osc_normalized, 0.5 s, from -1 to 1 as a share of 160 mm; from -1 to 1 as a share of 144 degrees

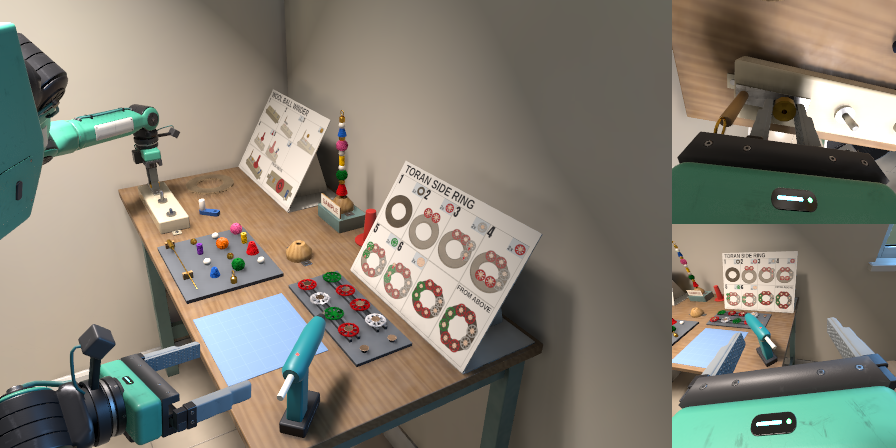R 493 -143 265, 68 71 -19, 73 -67 13, 110. L -12 864 65, 0 1 -100, 59 -81 0, 29. Base. Camera 693 -655 742, -8 88 -46, 100 9 0

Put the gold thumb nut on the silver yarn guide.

[-0.001, -0.002, 0.000, 0.000, 0.000, 0.000, -1.00, 0.001, 0.004, -0.030, 0.000, 0.000, 0.000, 1.00, 0.000, 0.000, 0.000]
